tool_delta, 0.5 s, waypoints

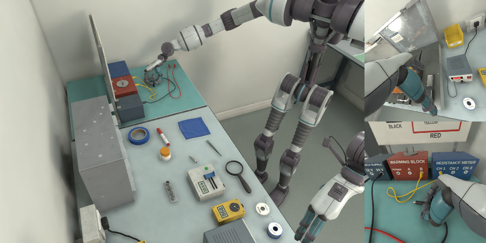R -213 1088 1503, 6 84 -55, -99 -2 -12, 0, tips 25 45 133, 27 69 136, 9 54 83. L 364 768 388, 0 100 0, 70 0 71, 119, tips 21 13 152, 30 -130 154, 6 -130 154. Base. Camera 1088, -1 69 73, 100 2 0

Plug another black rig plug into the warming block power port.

R526501479493500511501t499505498i501493497m500501496 L501500500i500500500m500500500 B500500500
